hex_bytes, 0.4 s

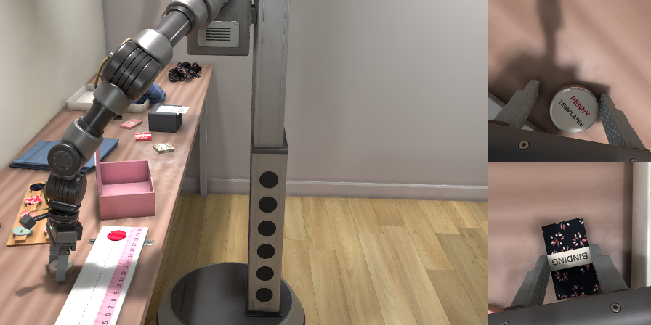R -524 792 2267, -40 91 -7, -16 0 99, 49. L -427 794 1169, -18 98 -9, -46 0 89, 72. Base. Camera 809, 1 40 92, 100 -2 0

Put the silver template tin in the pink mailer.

80080080080080080091376385E7D7800800800587800800800
